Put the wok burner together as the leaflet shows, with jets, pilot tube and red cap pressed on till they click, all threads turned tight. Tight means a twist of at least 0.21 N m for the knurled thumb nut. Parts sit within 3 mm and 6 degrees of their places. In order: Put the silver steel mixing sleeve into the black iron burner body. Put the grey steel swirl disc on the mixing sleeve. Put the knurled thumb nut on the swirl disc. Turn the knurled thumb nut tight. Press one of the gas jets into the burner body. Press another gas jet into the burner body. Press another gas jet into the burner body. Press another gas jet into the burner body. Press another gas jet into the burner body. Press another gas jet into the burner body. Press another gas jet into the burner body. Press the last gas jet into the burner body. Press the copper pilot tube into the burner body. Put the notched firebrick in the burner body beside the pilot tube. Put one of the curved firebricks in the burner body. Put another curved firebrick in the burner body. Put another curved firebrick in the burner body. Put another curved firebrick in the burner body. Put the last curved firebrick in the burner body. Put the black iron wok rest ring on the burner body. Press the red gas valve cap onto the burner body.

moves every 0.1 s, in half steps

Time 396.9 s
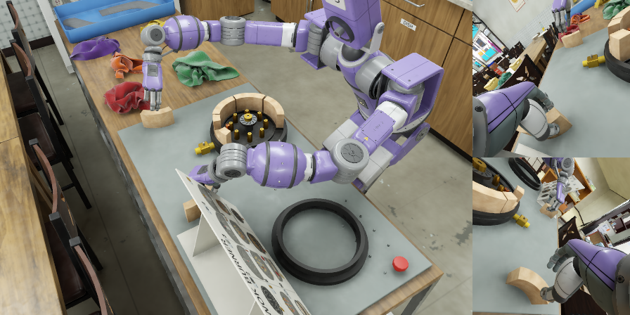C546 R420712520475597496516500401040t515520624i523574625m506575625r490540566e490677576 L470725430500600500590500457019t515469624i523434625m505435625r490457556e563686422

R498518498
R500512498500502500500
hold
hold
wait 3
L498500502
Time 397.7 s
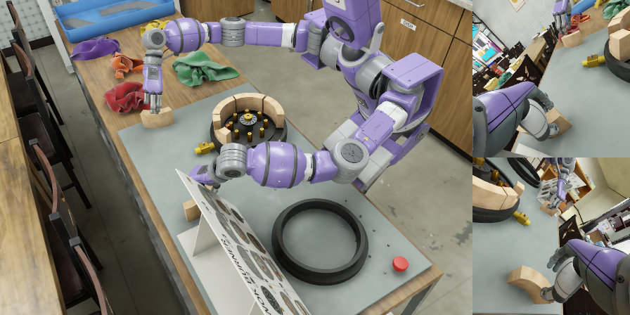C546 R420714520475597496515500401040t515520624i523574625m506575625r490540566e490679577 L470725430500600500590500457019t515469624i523434625m505435625r490457556e563686422

hold
hold
hold
L500480500
L502460502500504500500
L514440516500514500500
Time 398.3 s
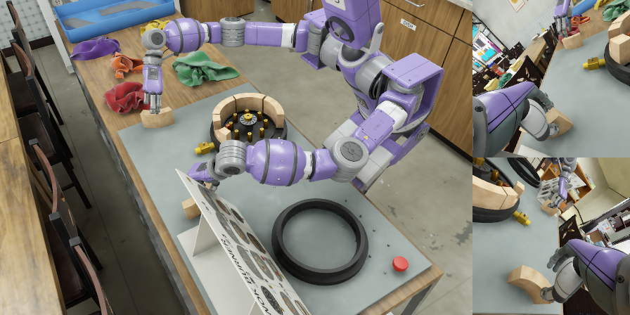C546 R420714520475597496515500401040t515520624i523574625m506575625r490540566e490679577 L470721431500600500590500455019t514469624i523434625m505435625r490457556e562684422

L528430532500524500500
L540432546500532502500
L548446556500534502500e514484486
L551456564500536500500e516488488
L553464566500536500500e512490490
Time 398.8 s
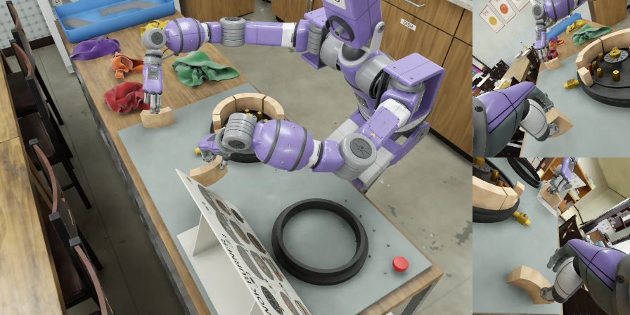C546 R420714520475597496515500401040t515520624i523574625m506575625r490540566e490678577 L480705444500600500573500432019t513469624i523434625m505434625r490457556e566679419

L555470566500538500500e508494492
L557470568500538500500e508496494
L557472568500536498500e504496498
L557472568500536498500e502496500
L555476570502538500500e498494502
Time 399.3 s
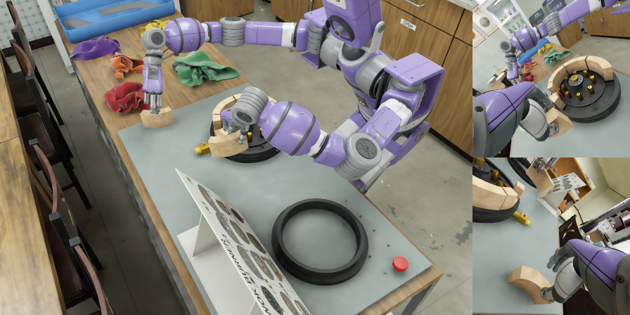C546 R420714520475597496515500401040t515520624i523574625m506575625r490540566e490678577 L496698462500600499546499411019t513469624i523435625m505434625r490457556e567678418

L555480568502536500500e492498506
L548490558500528500500e492502506
L538500548500522500500e498506502
L526508530
L512512514502504500500
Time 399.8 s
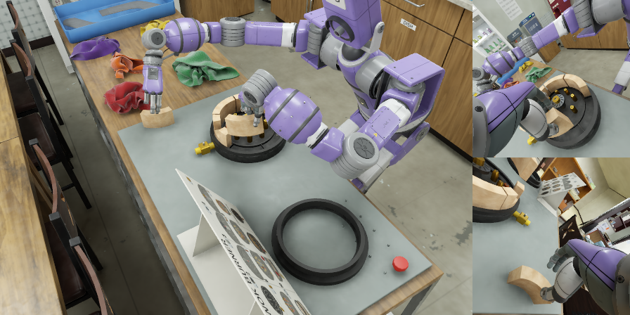C546 R420714520475597496515500401040t515520624i523574625m506575625r490540566e490678577 L507696477500600499523499403019t513469624i523435625m505434625r490457556e566679419

L504512506
L500508502
L500504500500500500500
hold
hold
